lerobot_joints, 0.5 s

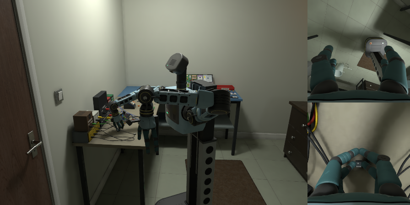R joints 32 82 -47 93 79 -89 -100, 376 -505 820, -22 -8 -97, -34 94 0, 0, tips 19 -6 131, 19 7 130, -19 14 131, -19 -14 131. L joints -6 122 22 104 124 -94 113, 415 358 1130, 0 0 -100, -1 -100 0, 112, tips 19 66 131, 19 -66 131, -19 -66 131, -19 66 131. Torso joints 671. Base. Camera 678 1172 1600, -32 -89 -31, -94 35 -1
{"right_j1.pos": 32.0, "right_j2.pos": 81.6, "right_j3.pos": -46.9, "right_j4.pos": 93.5, "right_j5.pos": 78.9, "right_j6.pos": -89.0, "right_j7.pos": -99.5, "right_grip.pos": 0, "right_thumb_x.pos": 18.5, "right_thumb_y.pos": -5.6, "right_thumb_z.pos": 130.7, "right_index_x.pos": 18.6, "right_index_y.pos": 7.4, "right_index_z.pos": 130.3, "right_middle_x.pos": -18.6, "right_middle_y.pos": 13.7, "right_middle_z.pos": 130.9, "right_ring_x.pos": -18.6, "right_ring_y.pos": -14.4, "right_ring_z.pos": 131.3, "left_j1.pos": -6.2, "left_j2.pos": 121.9, "left_j3.pos": 22.2, "left_j4.pos": 103.8, "left_j5.pos": 124.2, "left_j6.pos": -94.2, "left_j7.pos": 112.9, "left_grip.pos": 100, "left_thumb_x.pos": 18.6, "left_thumb_y.pos": 66.1, "left_thumb_z.pos": 131.0, "left_index_x.pos": 18.6, "left_index_y.pos": -66.1, "left_index_z.pos": 131.0, "left_middle_x.pos": -18.6, "left_middle_y.pos": -66.1, "left_middle_z.pos": 131.0, "left_ring_x.pos": -18.6, "left_ring_y.pos": 66.1, "left_ring_z.pos": 131.0, "t1.pos": 670.6, "forward.pos": 0.0, "left.pos": 0.0, "turn_left.pos": 0.0}

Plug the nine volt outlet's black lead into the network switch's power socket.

{"right_j1.pos": 32.5, "right_j2.pos": 82.4, "right_j3.pos": -46.2, "right_j4.pos": 94.4, "right_j5.pos": 80.5, "right_j6.pos": -90.4, "right_j7.pos": -96.8, "right_grip.pos": 0, "right_thumb_x.pos": 18.5, "right_thumb_y.pos": -3.2, "right_thumb_z.pos": 129.9, "right_index_x.pos": 18.6, "right_index_y.pos": 2.7, "right_index_z.pos": 129.0, "right_middle_x.pos": -18.6, "right_middle_y.pos": 6.8, "right_middle_z.pos": 129.9, "right_ring_x.pos": -18.6, "right_ring_y.pos": -7.2, "right_ring_z.pos": 129.4, "left_j1.pos": -6.1, "left_j2.pos": 121.9, "left_j3.pos": 22.2, "left_j4.pos": 103.8, "left_j5.pos": 124.2, "left_j6.pos": -94.3, "left_j7.pos": 112.9, "left_grip.pos": 100, "left_thumb_x.pos": 18.6, "left_thumb_y.pos": 66.1, "left_thumb_z.pos": 131.1, "left_index_x.pos": 18.6, "left_index_y.pos": -66.1, "left_index_z.pos": 131.0, "left_middle_x.pos": -18.6, "left_middle_y.pos": -66.1, "left_middle_z.pos": 131.0, "left_ring_x.pos": -18.6, "left_ring_y.pos": 66.1, "left_ring_z.pos": 131.0, "t1.pos": 670.5, "forward.pos": 0.1, "left.pos": -0.1, "turn_left.pos": 0.0}
